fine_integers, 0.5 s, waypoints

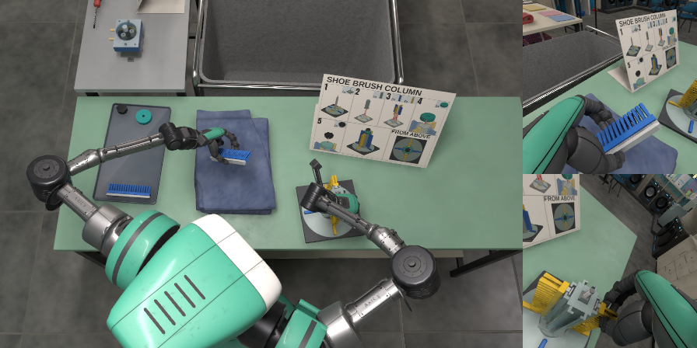R 444 -151 183, 2 0 -100, 56 -83 1, 10, tips 15 34 124, 23 58 125, 6 59 125, -10 43 56, -22 42 51. L 421 230 198, -8 -59 -80, -100 0 10, 38, tips 15 -22 124, 23 -74 125, 6 -74 125, -10 -43 56, -22 -42 51. Base. Camera -36 -137 1531, 32 17 -93, 50 -86 1
44445,-15104,18255,29944,9225,348,959,1462,3379,12381,2284,5799,12514,567,5876,12470,-1025,4283,5552,-2198,4209,5090,42106,22971,19832,18503,-17948,5096,3762,1540,-2154,12413,2318,-7428,12537,630,-7403,12486,-1004,-4325,5569,-2186,-4174,5105,0,0,0

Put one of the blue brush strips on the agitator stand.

44437,-15139,18197,29949,9221,340,0,1769,5485,11583,2140,4699,12117,592,4804,11966,-1063,4263,5590,-2156,4209,5103,47377,12847,23756,16079,-17796,7094,2284,1796,-4886,11603,2177,-5940,12236,595,-6044,12021,-1016,-4353,5543,-2119,-4089,5171,-2,-10,2
